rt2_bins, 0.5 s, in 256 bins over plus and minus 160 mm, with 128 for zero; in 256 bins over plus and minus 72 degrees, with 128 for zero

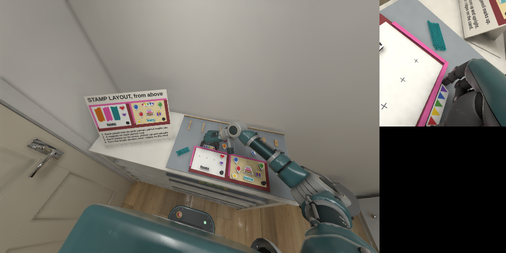R 480 -11 26, 1 0 -100, 0 100 0, 50, tips 15 3 126, 15 91 127, 6 44 67, -9 40 60, -21 39 54. Base. Head 14 54. Camera 124 14 697, 57 14 -81, 24 -97 0

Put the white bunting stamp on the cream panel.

0 128 128 146 128 128 128 143 128 129 128 127 126 127 128 129 125 127 129 126 128 129 126 128 128 128 128 128
